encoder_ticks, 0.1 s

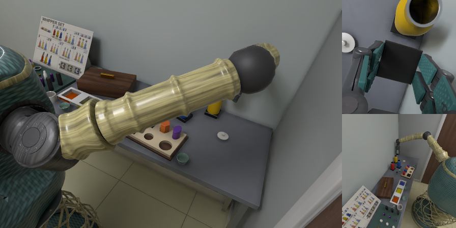R joints 126 46 32 72 -46 -71 -89, 856 -518 169, 1 16 -99, 100 5 2, 55. Torso joints 635. Base. Camera -137 -627 765, 71 32 -63, 48 -87 10
3482,2572,2411,2863,1522,1245,1038,55,635,0,0,2048

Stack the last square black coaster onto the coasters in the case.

3545,2580,2394,2930,1516,1237,1081,44,635,0,0,2048
